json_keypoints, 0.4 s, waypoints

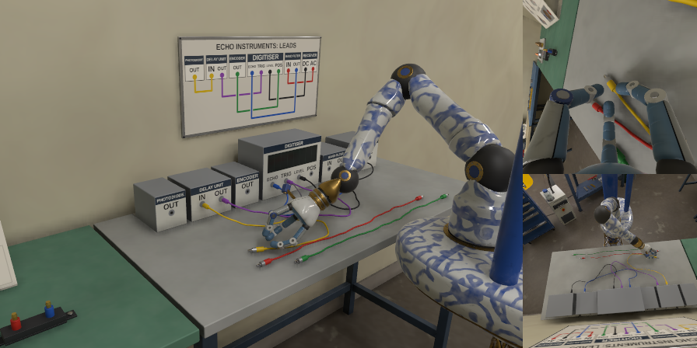R 449 326 897, 32 75 -58, -21 -54 -81, 23, tips 0 -19 145, 18 8 146, -18 8 145. Base. Camera -330 1025 1435, 72 -61 -33, -64 -77 2
{"arm": {"points": [410.5, 236.6, 967.5, 453.2, 338.0, 914.9, 443.9, 314.5, 879.9], "thumb": [0.0, -18.8, 144.9], "index": [18.1, 8.5, 145.7], "middle": [-18.1, 8.5, 145.5]}, "base": [0.0, 0.0, 0.000]}

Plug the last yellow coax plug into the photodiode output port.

{"arm": {"points": [406.5, 226.0, 972.7, 449.7, 329.1, 922.6, 439.2, 302.5, 882.9], "thumb": [0.0, -22.2, 146.4], "index": [19.4, 10.6, 146.6], "middle": [-19.6, 10.6, 146.3]}, "base": [0.2, 0.1, 0.000]}
